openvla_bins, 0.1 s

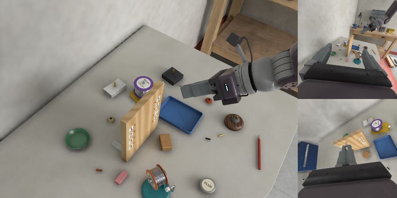R 94 -19 653, -82 17 54, 48 -29 83, 4. L -172 229 397, 28 -69 66, 95 31 -8, 94. Base. Camera 770, 7 -62 -78

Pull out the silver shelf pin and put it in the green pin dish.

128 128 127 128 128 128 0 128 128 127 128 128 128 255 137 126 134
